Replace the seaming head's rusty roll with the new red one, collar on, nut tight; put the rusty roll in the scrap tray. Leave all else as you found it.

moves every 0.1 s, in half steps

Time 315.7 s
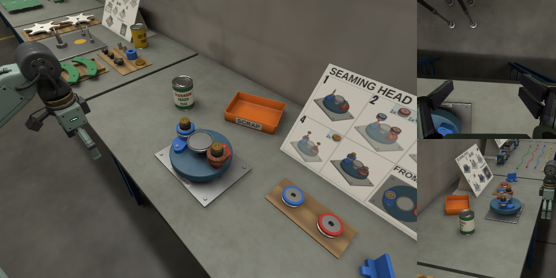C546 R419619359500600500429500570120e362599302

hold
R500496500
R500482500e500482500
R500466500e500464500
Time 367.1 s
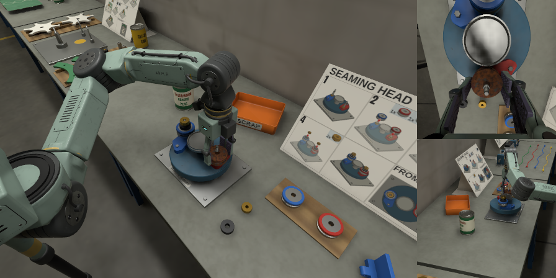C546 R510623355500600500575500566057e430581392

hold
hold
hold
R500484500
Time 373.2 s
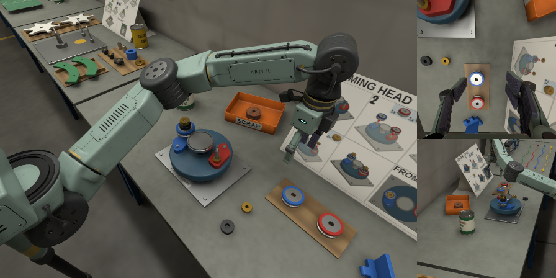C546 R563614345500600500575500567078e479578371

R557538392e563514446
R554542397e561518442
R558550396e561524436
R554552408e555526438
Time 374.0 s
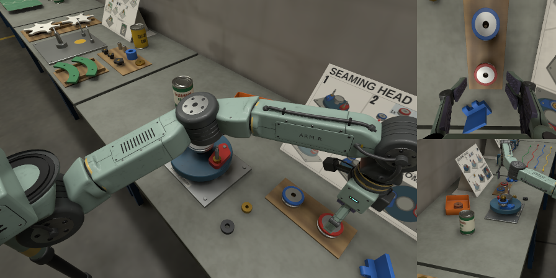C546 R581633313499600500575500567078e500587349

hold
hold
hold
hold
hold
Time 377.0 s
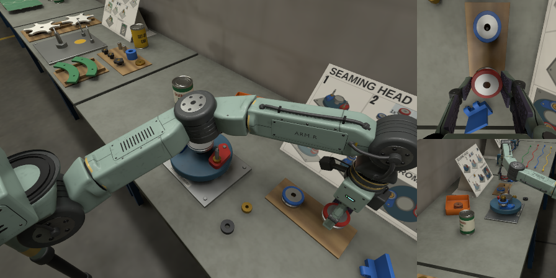C546 R579629314500600500575500566056e498586352

R446416532e459454537
R434424541e449462550
R424442547e440472560
R418452549e432478563
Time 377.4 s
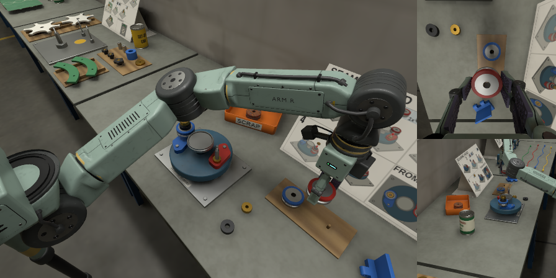C546 R566614322501600500575499566056e488578362

R413460553e428480562
R413468553e426486559
R408476555e420490559
R408482555e417500558
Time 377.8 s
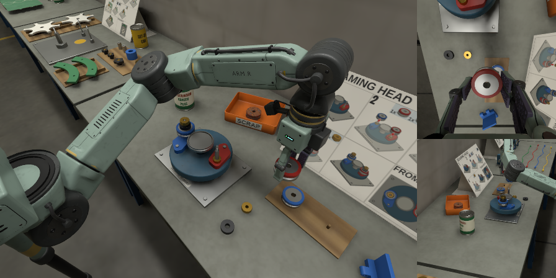C546 R547607333501600500575499566056e472575375

R406486556e413500553
R410490554
R408494555
R410500554e400500537
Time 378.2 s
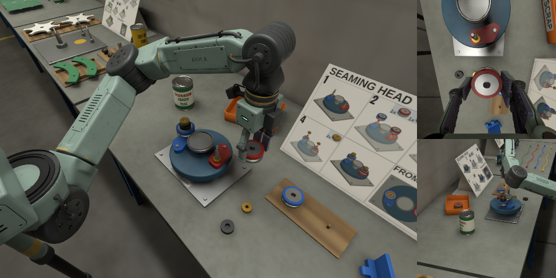C546 R528606344501600500575499566056e454576385

R411506554e391486528
R420508548e403496521
R441512536e436512516
R466514522e461514511
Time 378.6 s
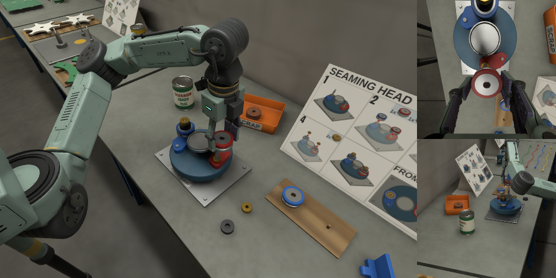C546 R513607353501600500575499567056e434576390

R486508508
R496502501
hold
hold
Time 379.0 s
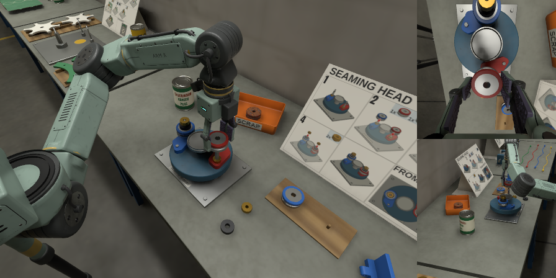C546 R510609355500600500575500566056e432577391

hold
R499498498
R499500498
R497502499
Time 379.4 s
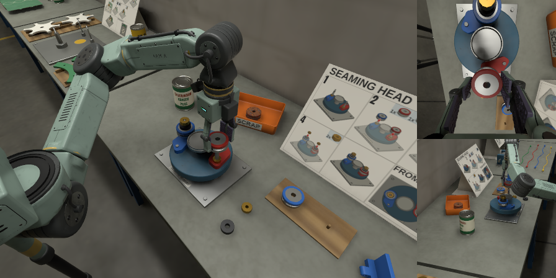C546 R510610355500600500575500566056e432577391

R498504501
R500506500
R500508500
R499508498
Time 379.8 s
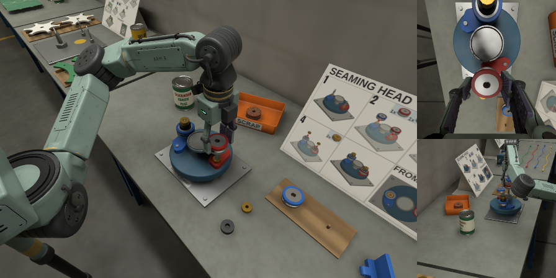C546 R510612355500600500575500566056e432578391

R498508501
R498508501
R500508500
R500508500
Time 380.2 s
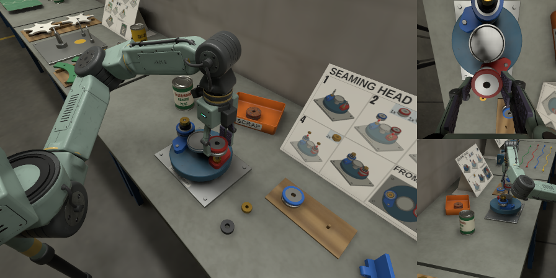C546 R510614355500600500575500566056e432580392

R500508500
R500510500
R499510498
R499508498
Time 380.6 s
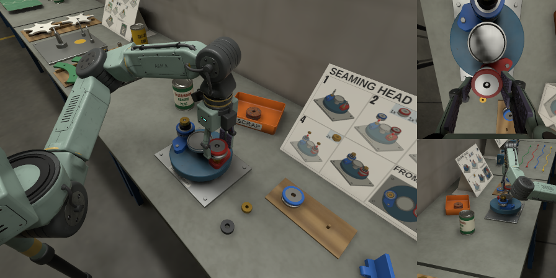C546 R510617355500600500575500567056e432581392

R500508500
R500508500
R500508500
R500506500
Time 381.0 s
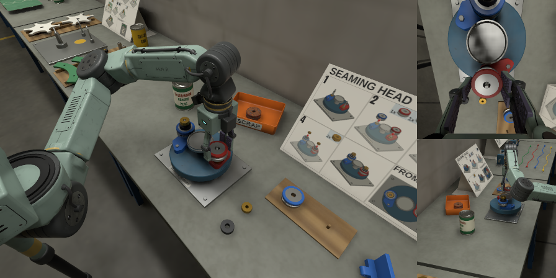C546 R510619355500600500575500566056e432582393

R500508500
R500508500e494502502
R498508501e494498500
R500508500
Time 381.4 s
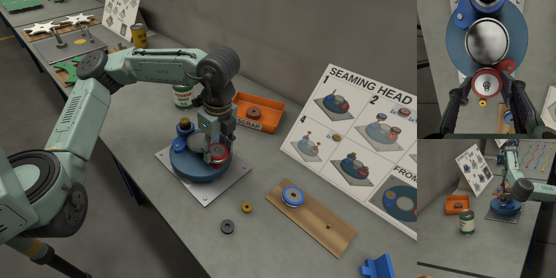C546 R510621355500600500575500567056e431583393

R500508500
R499510498
R499510498
R500508500
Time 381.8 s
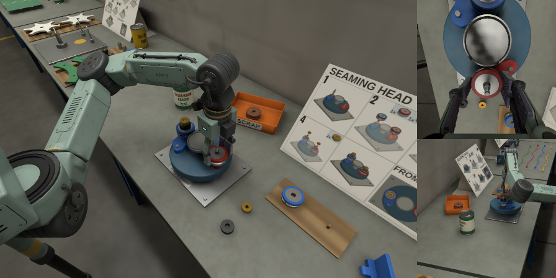C546 R510623355500600500575500566056e431584393

hold
hold
R500498500
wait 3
R500500500500500500519
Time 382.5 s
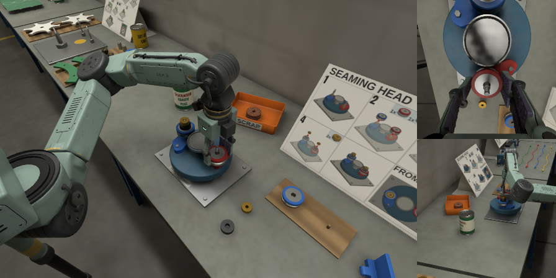C546 R510623355500600500575500566056e431584393

hold
hold
hold
hold
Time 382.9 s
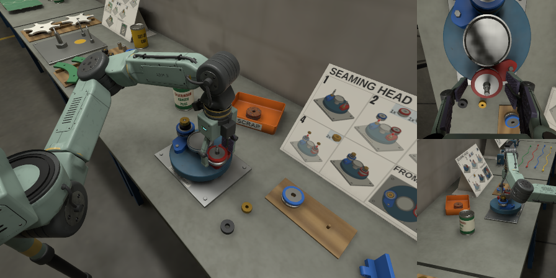C546 R510623355500600500575500566076e431584393

hold
R500494500
R500478500
R500460496500500500497
R502446484
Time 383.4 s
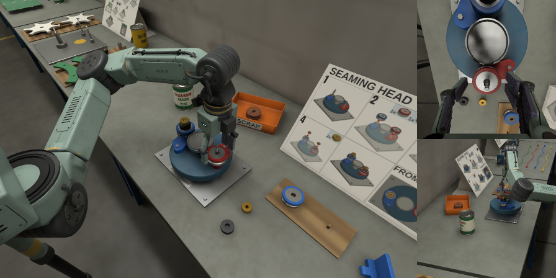C546 R510620355500600500575500567075e432582393

R504450466500500500496e518464486
R509470445e528466485
R511500423500500500495e539478485
R512530405e552488484
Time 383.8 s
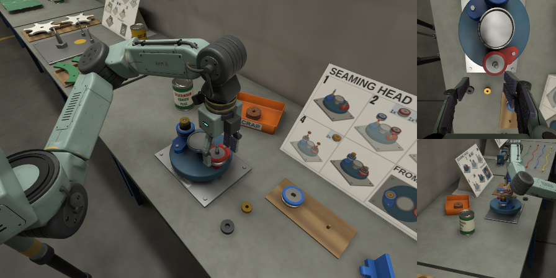C546 R511612346500600500575500567069e437576390

R515554395500500500493e561494485
R516570397e568500482
R512578405498500501495e566508483
R510578421
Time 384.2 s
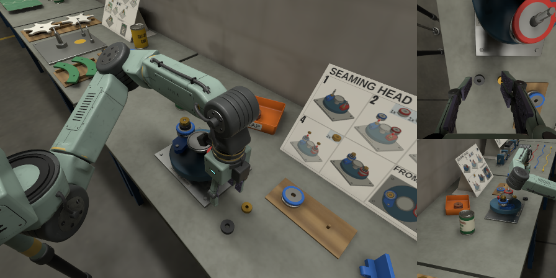C546 R514624325500600501575500567059e451575386

R509568441
R505552464499500498500
R502536484
R500518496
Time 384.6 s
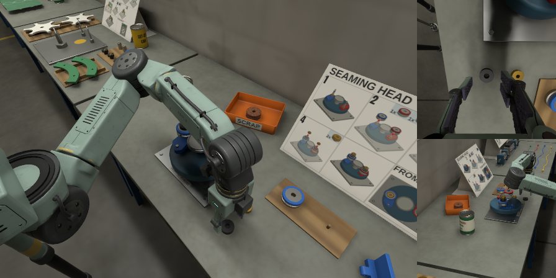C546 R516637314500600501575500567057e459579384

hold
hold
hold
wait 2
R501510502
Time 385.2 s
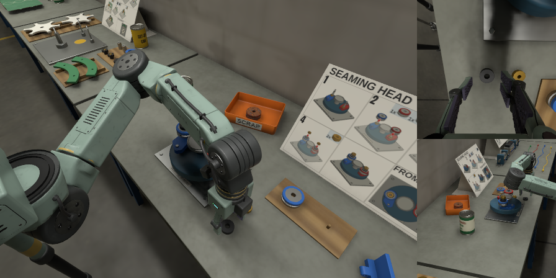C546 R516638314500600500575500567057e459579384

R501522502
R500530500e501510504
R500530500e501506502
R500524500
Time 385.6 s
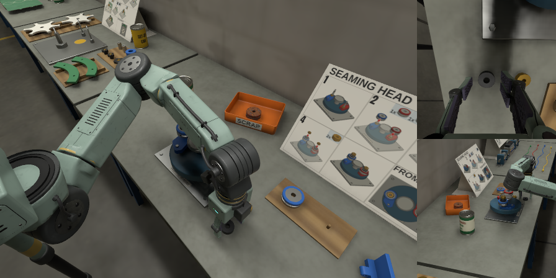C546 R516644314500600500575500567057e459581385

R500518500
hold
hold
R500500500
R500500500500500500466
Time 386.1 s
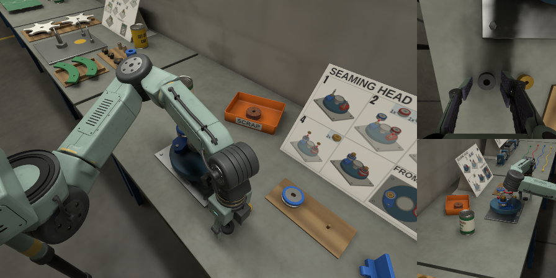C546 R516646314500600500575500567057e460582385

hold
hold
hold
hold
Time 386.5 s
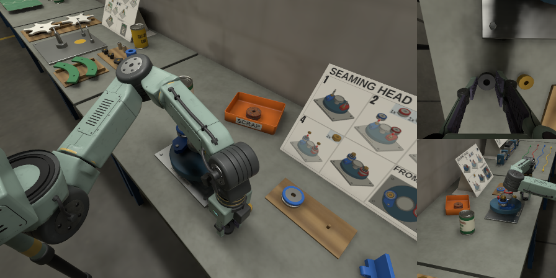C546 R516646314500600500575500567035e460582385

hold
hold
hold
hold
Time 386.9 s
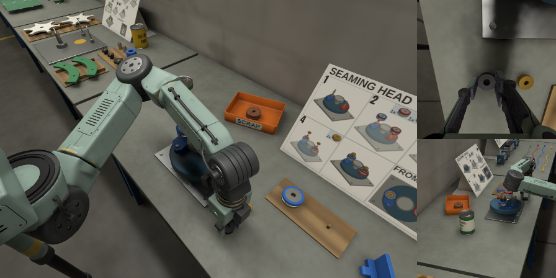C546 R516646314500600500575500567034e460582385

hold
hold
hold
R500484500
R501464502
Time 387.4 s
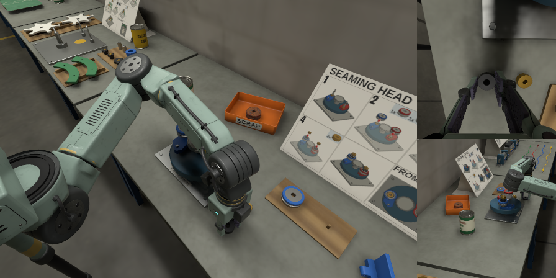C546 R516644314500600500575500567034e460582385

R499438509
R496418519e474466499
R493404537e460464503
R492398557e451468506
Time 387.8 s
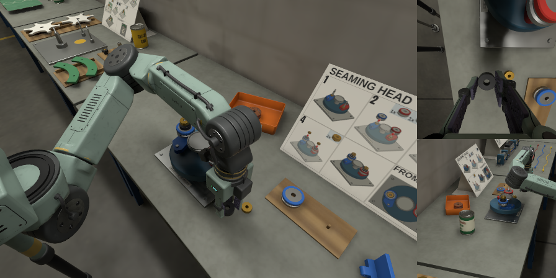C546 R515629318501600500575500567034e454576385

R491406576
R489418592
R485434605
R484452607e440506517
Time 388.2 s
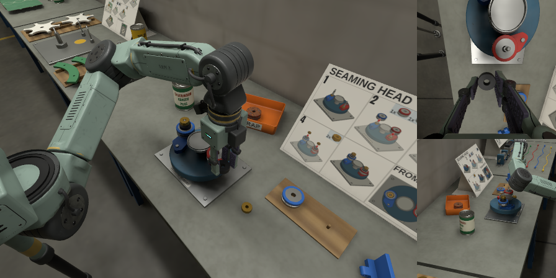C546 R513611336500600500575500567034e442574388

R485472600e447508514
R490492583e459514511
R493508559
R496518529
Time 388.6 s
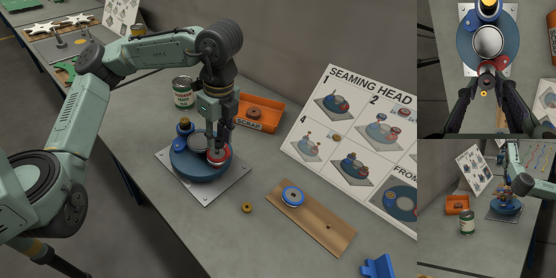C546 R510608354500600500575500567034e433577391

R498516511
hold
hold
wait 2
R500502500
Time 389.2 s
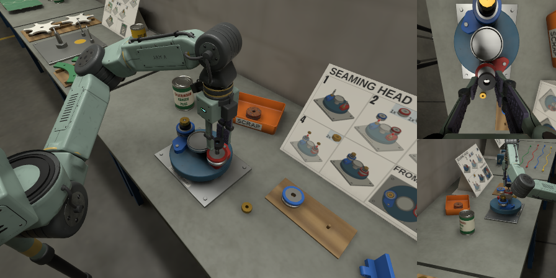C546 R510610355500600500575500567034e433578391

R500506500
R500510500
R500512500
R500510500
